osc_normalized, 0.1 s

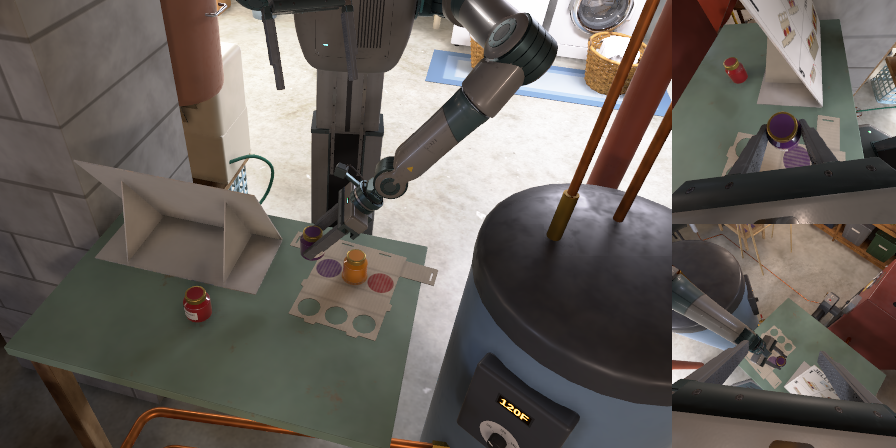R 526 -65 503, 47 18 -87, 37 -93 0, 128. L 542 -73 99, 1 -64 -77, -100 -2 0, 56. Base. Camera 1425 -9 951, -75 -1 -67, -4 100 3

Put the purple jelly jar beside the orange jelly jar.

[0.000, 0.000, 0.000, 0.000, 0.000, 0.000, -1.00, -0.028, 0.057, -0.082, 0.002, -0.002, -0.036, 0.30, 0.000, 0.000, 0.000]
